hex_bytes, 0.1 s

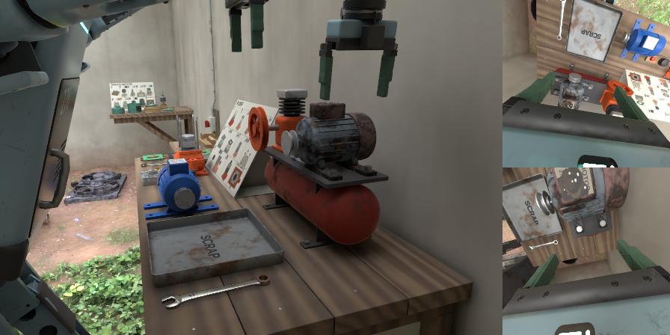R 188 43 675, -3 99 11, 95 0 30, 110. L -9 -50 756, 0 100 0, -35 0 94, 110. Base. Camera 378, -1 26 97, 100 2 0

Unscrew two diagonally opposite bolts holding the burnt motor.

80481882480882180212A7C382783C81B80771F074800800800
